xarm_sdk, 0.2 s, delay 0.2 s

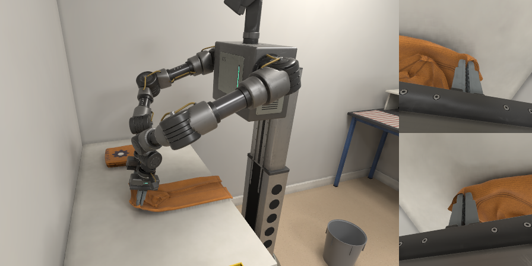R 543 -75 61, 26 0 -97, -97 0 -26, 2. L 543 77 61, 25 0 -97, 97 0 25, 3. Base. Camera 607 943 730, -32 -86 -39, -94 34 2
right.set_servo_cartesian([543.1, -74.5, 61.2, -165.2, 0.0, -89.9])
right.set_gripper_position(19)
left.set_servo_cartesian([543.4, 77.2, 60.7, 165.5, 0.0, 90.1])
left.set_gripper_position(26)
base.move(0.0, 0.0, 0.0)

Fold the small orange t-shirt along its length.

right.set_servo_cartesian([526.6, -73.9, 71.9, -157.8, -0.1, -89.9])
right.set_gripper_position(37)
left.set_servo_cartesian([526.9, 77.2, 72.1, 158.0, -0.2, 90.2])
left.set_gripper_position(0)
